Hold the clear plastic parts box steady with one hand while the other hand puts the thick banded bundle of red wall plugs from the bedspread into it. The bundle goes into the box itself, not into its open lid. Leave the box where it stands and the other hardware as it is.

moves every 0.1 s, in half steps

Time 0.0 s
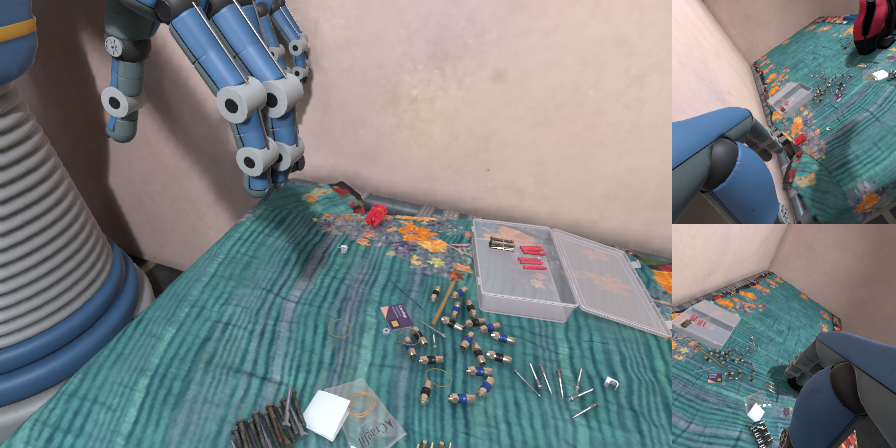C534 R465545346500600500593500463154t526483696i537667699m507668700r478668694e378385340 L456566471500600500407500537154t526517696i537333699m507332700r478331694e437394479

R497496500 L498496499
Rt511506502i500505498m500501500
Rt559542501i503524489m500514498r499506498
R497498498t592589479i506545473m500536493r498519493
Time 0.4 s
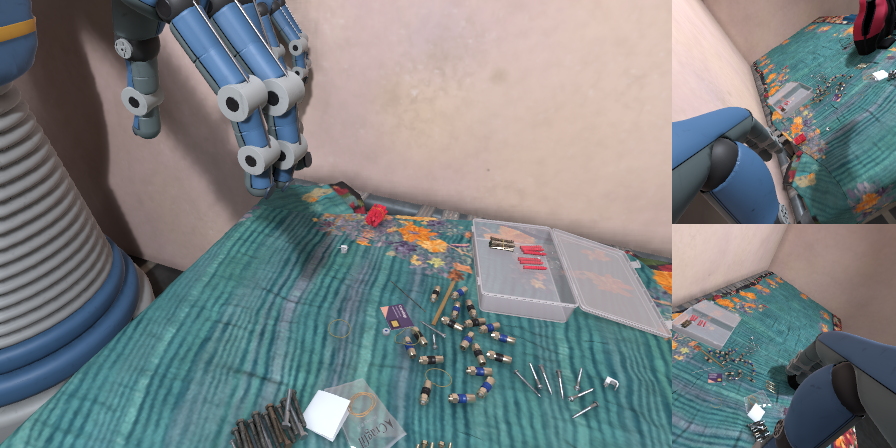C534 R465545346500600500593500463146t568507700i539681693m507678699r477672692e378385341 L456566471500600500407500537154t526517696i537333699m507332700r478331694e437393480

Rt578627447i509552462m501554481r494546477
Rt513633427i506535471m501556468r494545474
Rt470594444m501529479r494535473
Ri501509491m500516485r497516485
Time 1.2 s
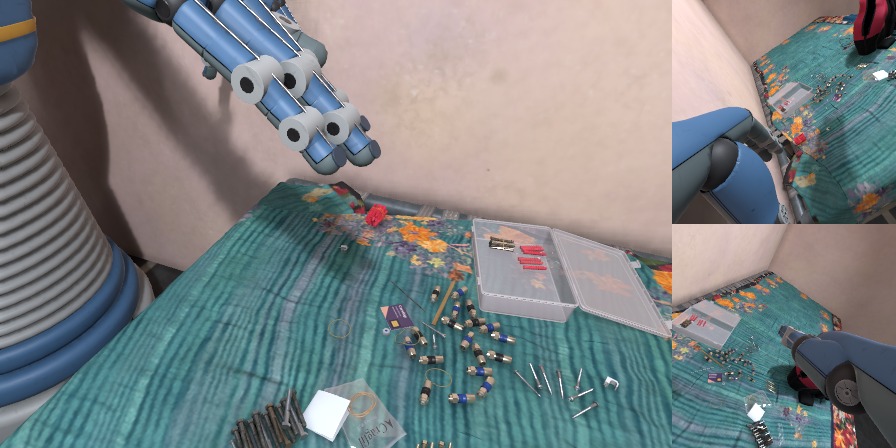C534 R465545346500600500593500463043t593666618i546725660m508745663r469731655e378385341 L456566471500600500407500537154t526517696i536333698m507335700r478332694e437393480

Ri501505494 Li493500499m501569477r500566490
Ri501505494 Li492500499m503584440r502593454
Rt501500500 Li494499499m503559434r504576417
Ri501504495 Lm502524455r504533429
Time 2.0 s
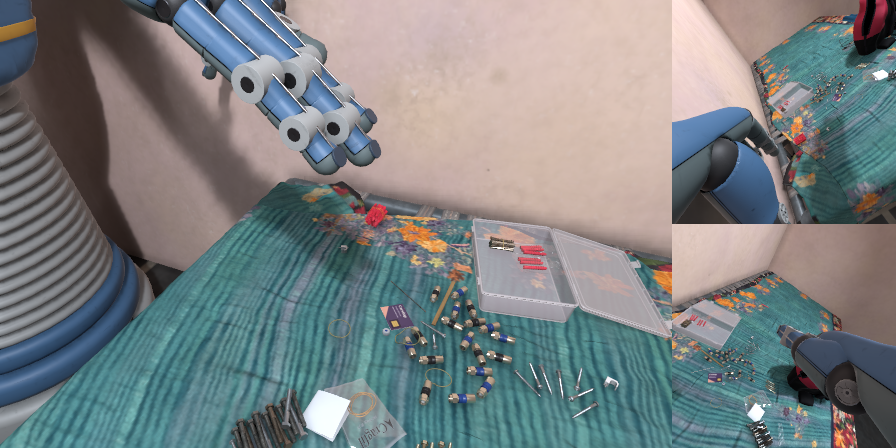C534 R465545346500600500593500463047t595665618i547731653m508745663r469731655e378385341 L456566471500600500407500537109t527517696i527334698m511430621r482436607e437393479

R514508508501496496500i501504495 L518492488501500498500t500486502i500514502
R531520515500494493500i500500499 L539488476504500498500t500487501i499517501
R551530521500490490500i500498502 L561482462505502496500t500492500i499511499
R570540529498486486500 L583476451507502497500i500511500
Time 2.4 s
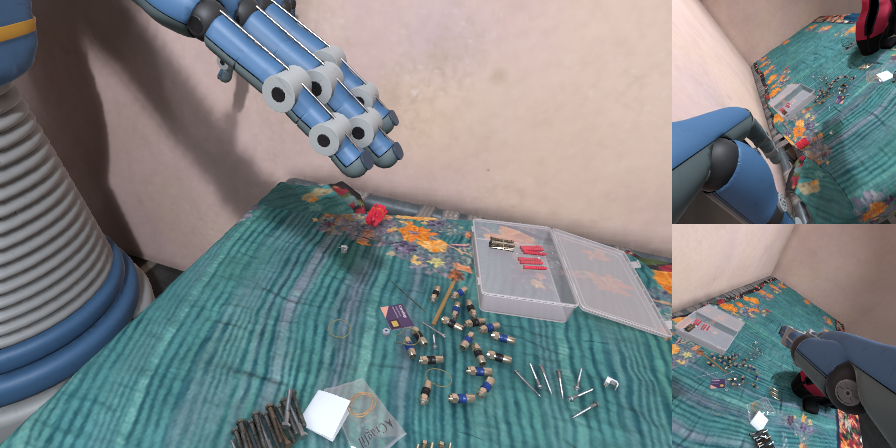C534 R471549348503600500594497467047t592665618i547731652m508745663r469731655e380390339 L463565468501600502407500538083t527501701i526353699m511430620r481436607e436392477

R585546535497484483500i500498502 L600470441508502496500i500513500
R593552541497482481500 L609466435508504496500t500496498i500513500
R600556543496480478500 L614466431509504494500t500489500i500512500
R601558544497480476500 L617464430507504493500t500488500i500513500
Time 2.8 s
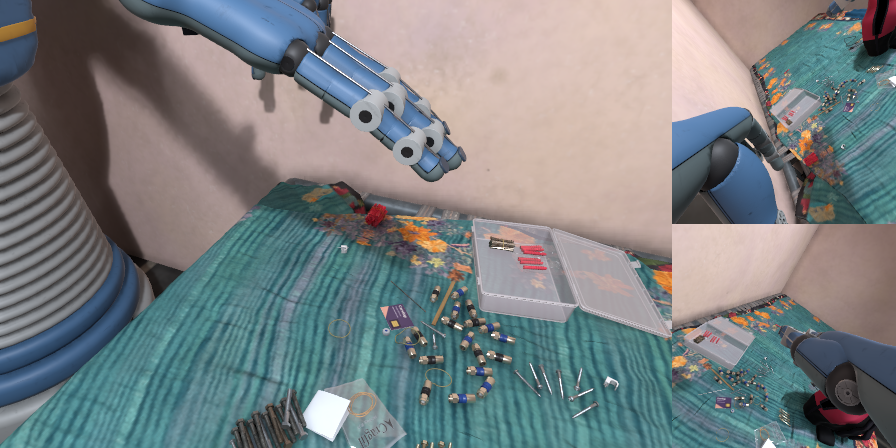C534 R487558355511599498597489477046t592665618i547729654m508745663r469731655e386404338 L480561458501600506408499539068t527494698i526370700m511430620r481436607e431387471

R601558544496480475500 L617464430509502491500t500488500i500512500
R601558544496480475500 L615464429509502491500t500489500i500512500
R600556543497482473500 L615464429509502491500t500489500i500505500
R595552539498482474500 L610466433509504491500t500489500i500504500
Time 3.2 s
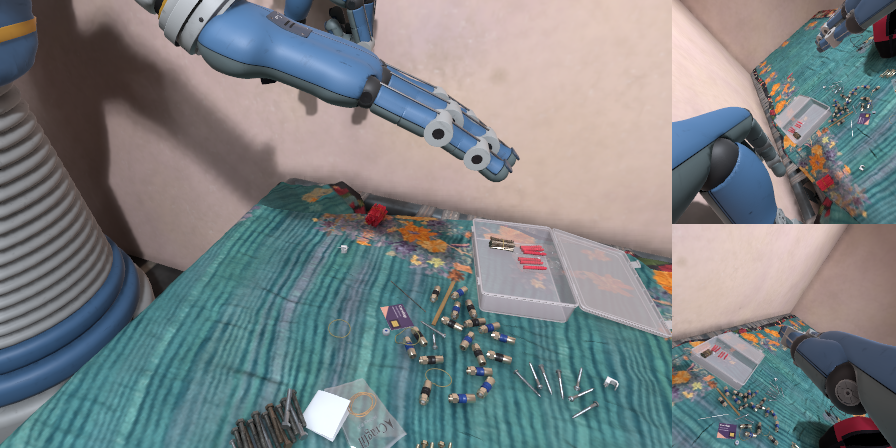C534 R504568362521598498597479488046t592665618i547729654m508745663r469731655e391422339 L500556447503599511408498540048t527480698i527382700m511430620r481436607e428387463

R585548535499484477500 L601470439t500489500
R573542532499486480500 L588474447506502492500t500489500i500502500
R560534525498488482500 L573476455503502492500t500498500i500504500m500500499r500500499
R547526520500492483500 L557480464503502492500t501490498i502513498m500500496r500499496
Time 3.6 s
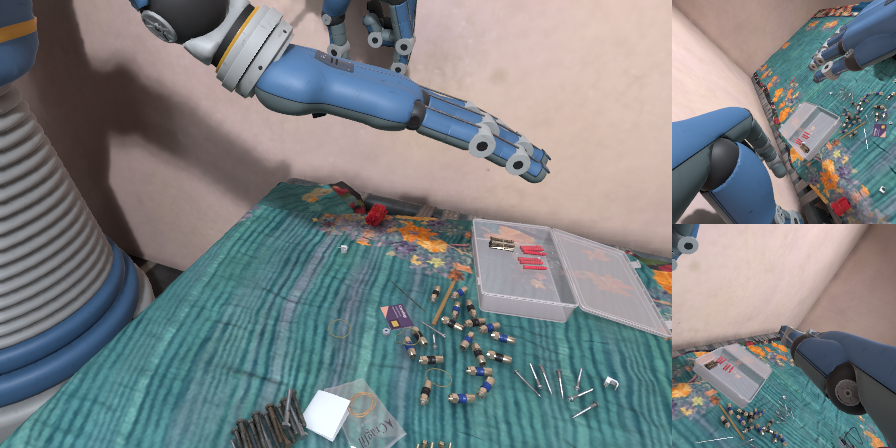C534 R517575367529596499596471497046t592665618i547729654m508745663r469731655e393439341 L514552439505599515409498541036t527470698i527385700m511430619r481436606e427391458

R534518514500494486500 L540484474t500495500i500503500m499500500r500499500
R521510508 L526490484502502494500t499498500i499496500r500500501
Lt499502501i499493501
Lm500500501
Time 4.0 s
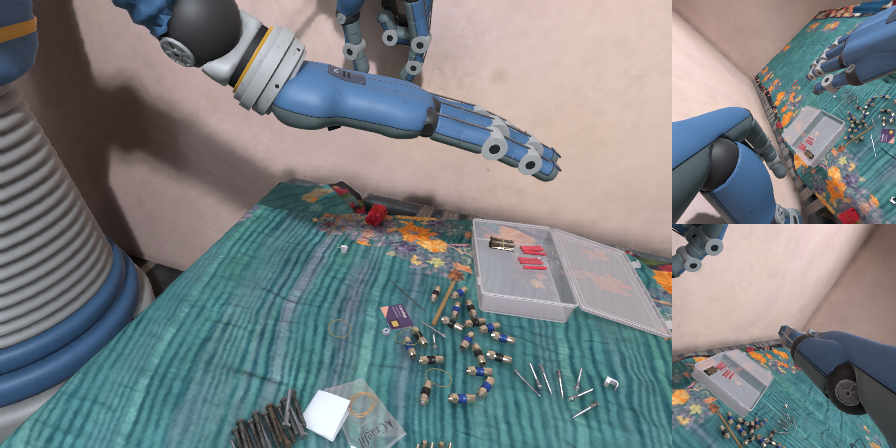C534 R521577368533594499594467499046t592665618i547729654m508745663r469731655e393447341 L519551437507599516409499542033t526466698i527385700m510430620r481435606e426393455

hold
hold
hold
hold
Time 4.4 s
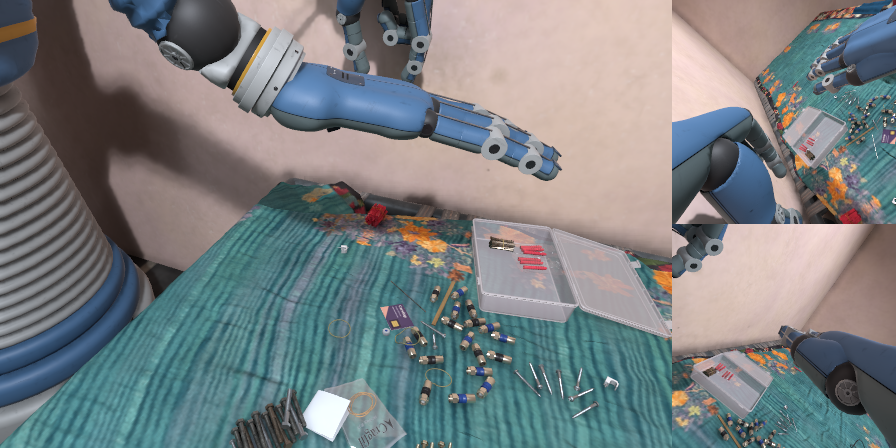C534 R521577368534594499594466499046t592665618i547729654m508745663r469731655e393448340 L519551437508598516409500542033t526466698i527384700m511430620r481435606e426393455

hold
R496492502 L496494499
hold
hold
hold
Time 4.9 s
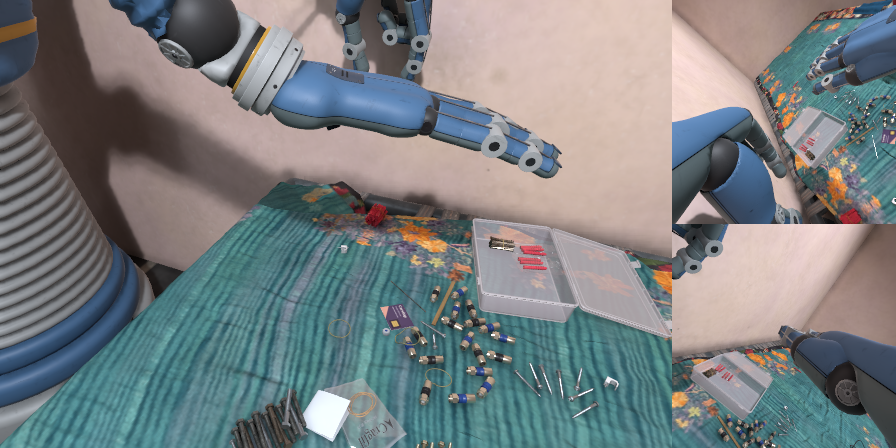C534 R521576368534594499594466499046t592665618i547729654m508745663r469731655e393448340 L519551437508598516409500542033t526466698i527384700m511430620r481435606e426393455

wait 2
R498498499 L497498500
R497506500e499534502 L497504500e508526499
R497518500e497546500 L497516500e508538499
R496532499e499558502 L498532499e508552499
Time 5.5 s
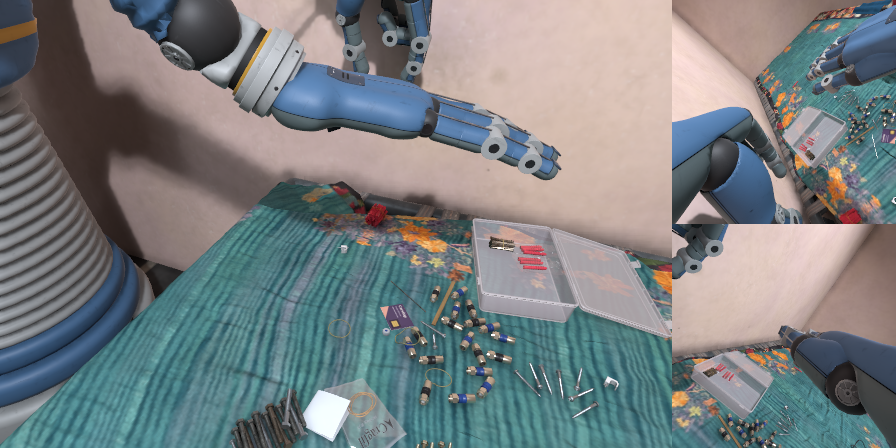C534 R521578369534594499594466499046t592665618i547729654m508745663r469731655e393449340 L519552437508598516409500542033t526466698i527384700m511430620r481435606e426394455

R497546498e499570504 L498546499e510566500
R498556499e500580507 L498558499e511576498
R498562499e500586507 L497564500e511580498
R498558499e500582507 L497560500e509578497
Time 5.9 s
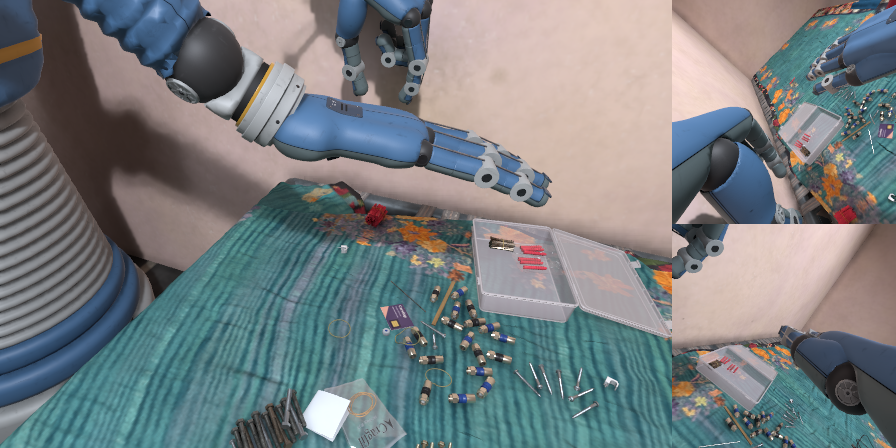C534 R521587368533594499594467499046t592665618i547729654m508745663r469731655e393459340 L519561437507598516409500542033t526466698i527384700m511430620r481435606e427403455

R498554499e500578507 L496554499e508574499
R496552499e501574508 L497552498e507572500
R496554499e501576508 L497552498e507574500
R496554499e501576508 L498556499e507576500
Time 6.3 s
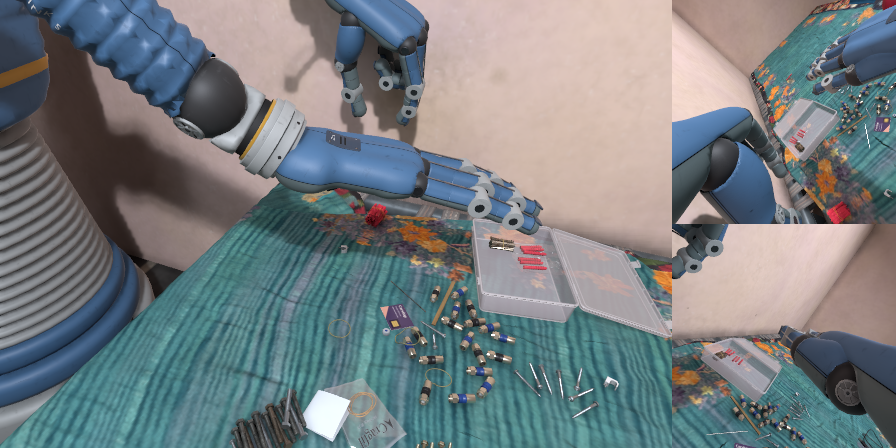C534 R521596368534594499594466499046t592665618i547729654m508745663r469731655e393468340 L519570437508598516409500542033t526466698i527384700m511430620r481435606e426412455

R498558499e501580508 L497558500e510578500
R498556499e501578508 L497556500e509574501
R498554499e501578508 L497554500e509574501
R497554500e500576507 L498554499e507572500
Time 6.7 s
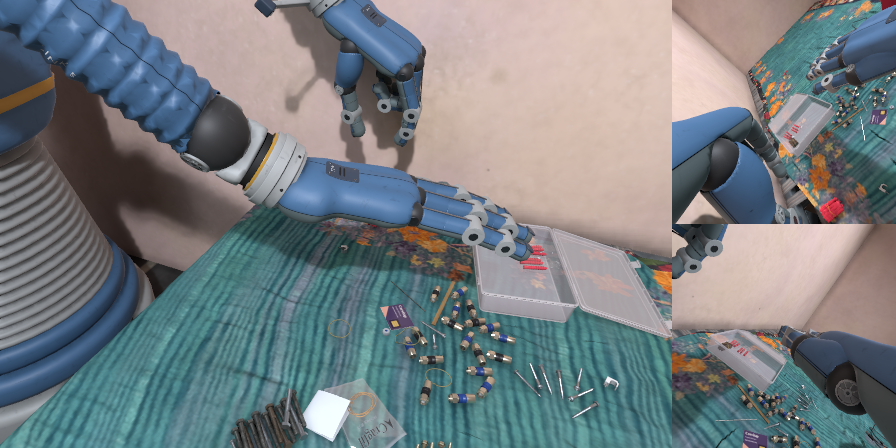C534 R521606368534594499594466499046t592665618i547729654m508745663r469731655e393478340 L519580437508598516409500542033t526466698i527384700m511430620r481435606e427421455

R497552500e500574507 L498552499e507572500
R496554499e500576507 L498554499e508574499
R498552499e501572508 L497552500e507570500
R498554499e501574508 L497552500e507572500
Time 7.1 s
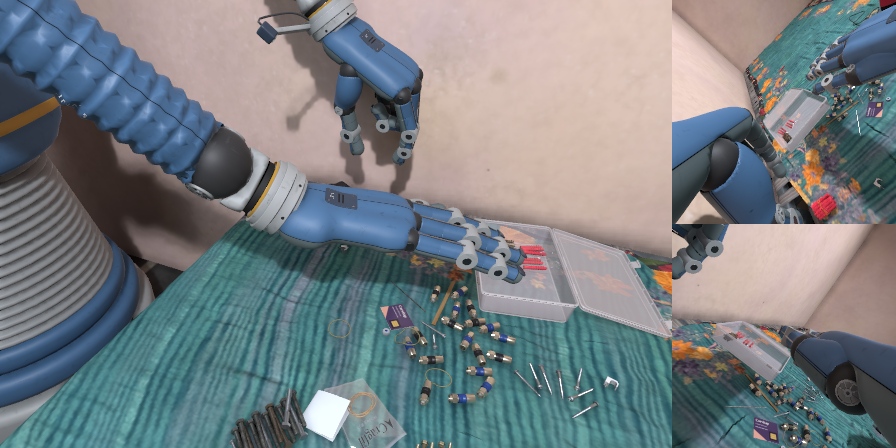C534 R521615368534594499594466499046t592665618i547729654m508745663r469731655e393487340 L519589437507598516409500542033t526466698i527384700m511430620r481435606e427431454

R498554499e501576508 L497554500e507572500
R497554500e500574507 L498554499e507572500
R497548500e501568506 L498548499e506568502
R496538499e502558504 L498538499e503560502
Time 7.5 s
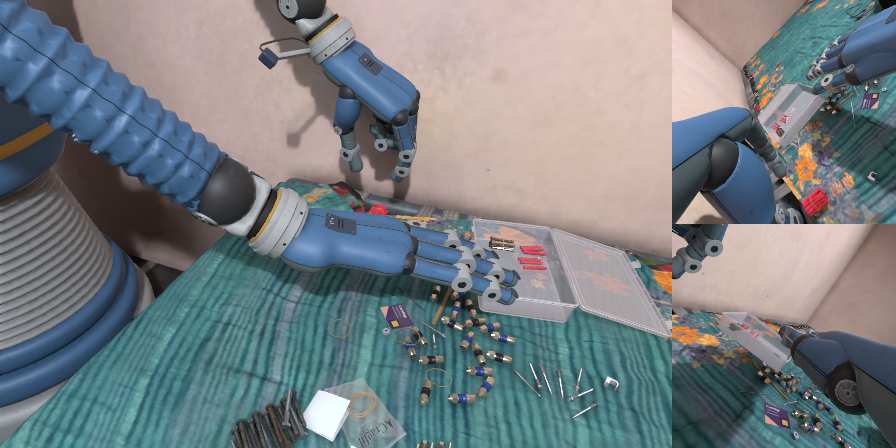C534 R521624368534594499594466499046t592665618i547729654m508745663r469731655e393496340 L519598437508598516409500542033t526466698i527384700m511430620r481435606e427440455

R496524499 L498524499e503544502
hold
hold
R498498499
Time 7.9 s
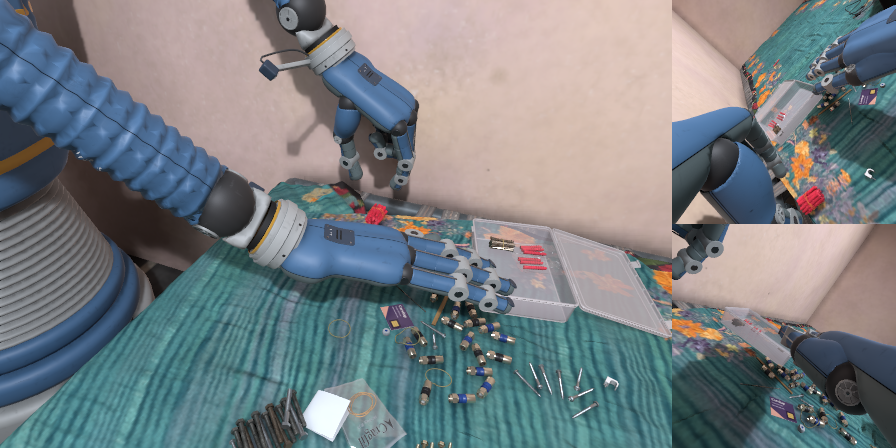C534 R521627368534594499594466499046t592665618i547729654m508745663r469731655e393499339 L519601437508598516409500542033t526466698i527384700m511430620r481435606e426443455

hold
hold
hold
L497496500
R501502498 L499502502
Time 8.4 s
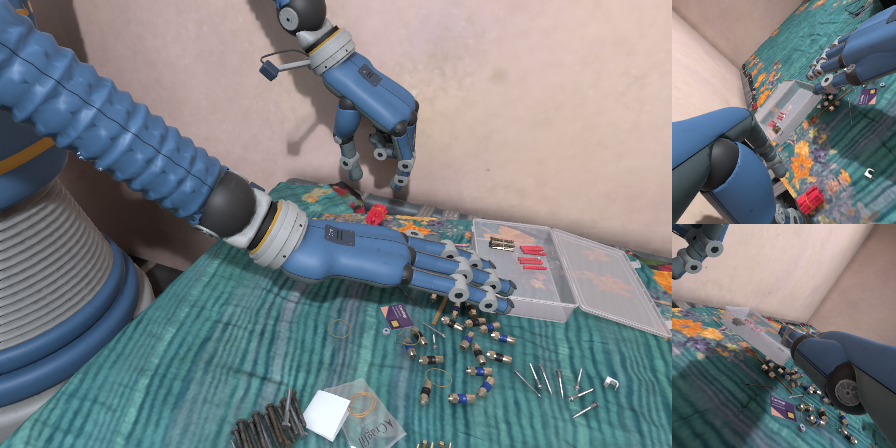C534 R521627368534594499594466499046t592665618i547729654m508745663r469731655e393499340 L519602437508598516409500542033t526466698i527384700m511430620r481435606e426444455

R508512499 L503516502500498500500
R517522497 L510534502500496500500
R518530498 L513554502500494500500
R516532499500500497500 L513564502
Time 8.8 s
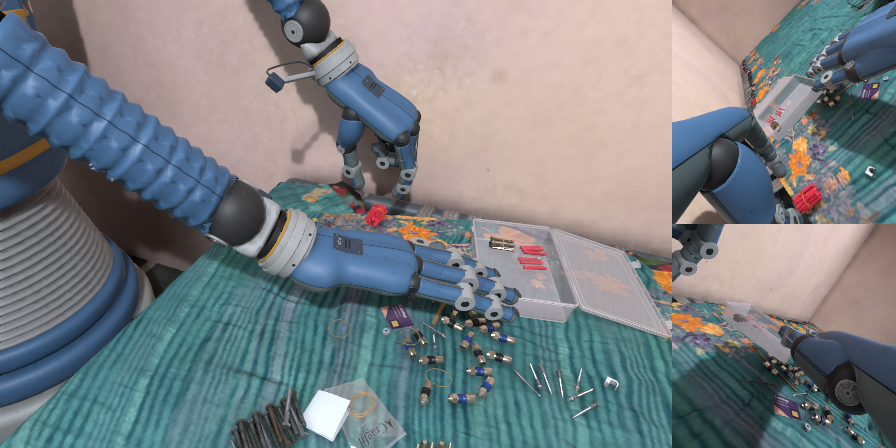C534 R524632368533594500594467499046t592665618i547729654m508745663r469731655e393504342 L520608437506599516408500540033t526466698i527384700m511430620r481435606e428448454

R508530499 L508564503
R503526500 L503558502
R500520500 L500550500
R497514500 L498542499t500494500i500505500
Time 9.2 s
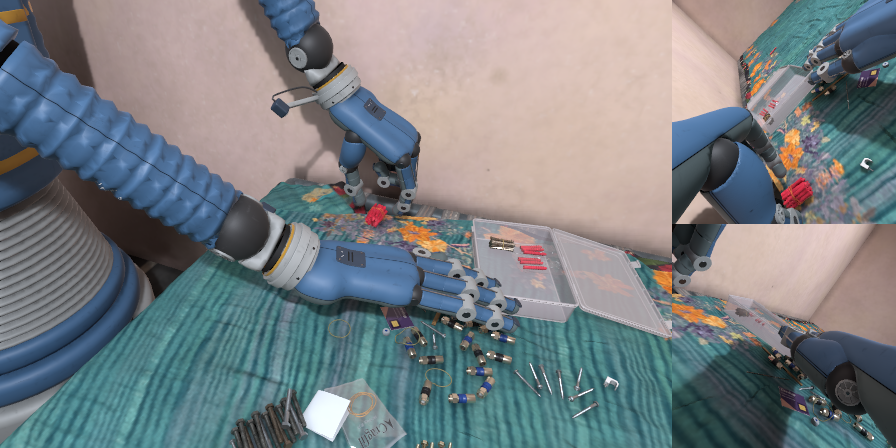C534 R525636368534594499594466499046t592665618i547730653m508745663r469731655e393510344 L521618437506599516408499539033t526466698i527385700m511430620r481435606e431457452

R497508500 L498532499
Ri500499502 L498520499t500494500i500505500
Lt500495500i500505500
L497502500t500496500i500505500
